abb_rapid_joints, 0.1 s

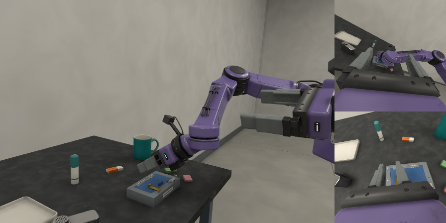R joints 105 22 58 89 21 95 86, 662 -184 107, 66 -48 -57, -59 -81 0, 32. L joints 139 70 47 141 -10 18 128, 467 65 326, 64 -76 -7, -69 -62 37, 94. Torso joints 745. Camera 720 495 391, -16 -97 -17, -99 16 5
T_ROB_R: MoveAbsJ [104.6,22.0,57.6,88.8,20.7,95.3,85.7], vmax, fine, tool0;
T_ROB_R: g_MoveTo 31.5;
T_ROB_L: MoveAbsJ [139.2,69.6,47.0,141.4,-10.3,17.9,127.9], vmax, fine, tool0;
T_ROB_L: g_MoveTo 94.0;
Set_torso [744.9];

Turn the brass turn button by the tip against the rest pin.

T_ROB_R: MoveAbsJ [102.7,20.9,56.6,89.7,20.2,98.5,89.2], vmax, fine, tool0;
T_ROB_L: MoveAbsJ [139.1,69.6,47.0,141.4,-10.4,17.8,128.0], vmax, fine, tool0;
